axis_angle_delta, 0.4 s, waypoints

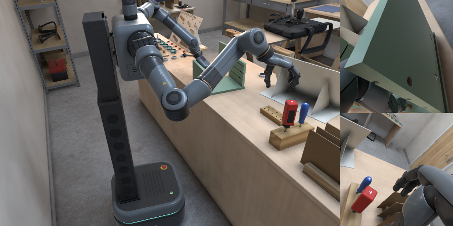R 557 -423 339, 12 -3 -99, 96 -26 13, 67, tips 17 5 124, 27 88 125, 6 88 124, -16 89 121. L 500 308 54, 1 1 -100, -55 84 0, 19, tips 17 -29 123, 25 -64 125, 6 -64 124, -13 -40 67. Base. Camera -34 -1237 814, 15 83 -54, 97 -22 -6

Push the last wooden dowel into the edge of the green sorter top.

right position: 0.1 0.1 -0.1; rotation: -0.13 0.99 0.04 0.1
left position: 0.0 0.0 -1.2; rotation: -0.78 0.63 -0.06 0.2; thumb: 0.0 0.0 0.1; index: 0.0 0.1 0.0; middle: 0.0 0.0 0.0; ring: 0.0 -0.1 0.0
base: 0.0 0.0 0.0
